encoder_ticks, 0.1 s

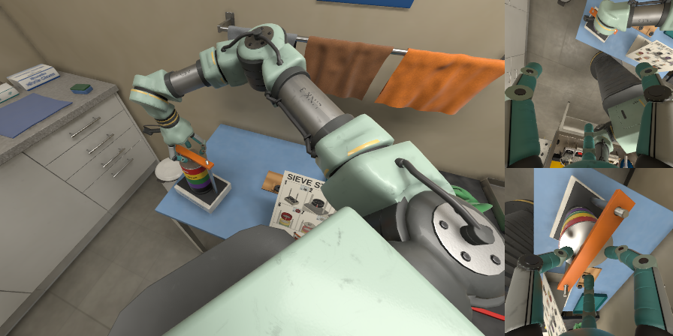R joints 100 12 -115 77 -110 93 -81, 574 -91 1059, 5 -17 -98, 44 -88 17, 54, tips 0 -35 147, 30 18 147, -30 18 146. L joints 146 -3 -134 32 -98 163 -134, 479 70 1532, 0 0 -100, 0 -100 0, 142, tips 0 82 147, 71 -41 147, -71 -41 147. Torso joints 502. Base. Head -32 52. Camera 91 -40 1530, 52 -33 -79, -53 -85 0
3189,2185,742,2927,799,3105,1121,54,0,-35,147,30,18,147,-30,18,146,3707,2010,525,2417,928,3902,525,142,0,82,147,71,-41,147,-71,-41,147,502,0,0,2048,1684,2640

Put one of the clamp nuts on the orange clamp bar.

3219,2221,763,2947,822,3119,1132,61,0,-39,147,33,19,147,-33,19,146,3708,2010,525,2417,928,3903,525,142,0,82,147,71,-41,147,-71,-41,147,503,0,0,2048,1684,2639
